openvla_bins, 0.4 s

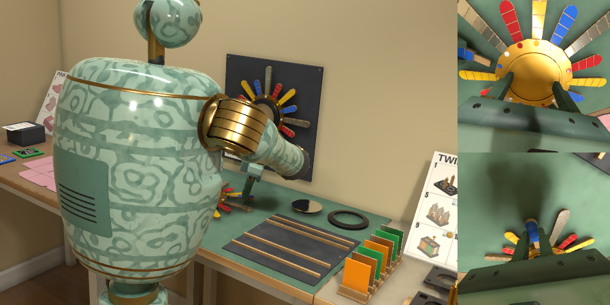R 55 137 1627, -30 90 31, -7 31 -95, 19. L -80 130 1633, -4 94 33, -99 1 -17, 80. Base. Camera 667, 5 -95 -31

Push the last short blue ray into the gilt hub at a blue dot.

126 135 129 130 126 128 0 128 128 128 128 128 128 203 128 128 128
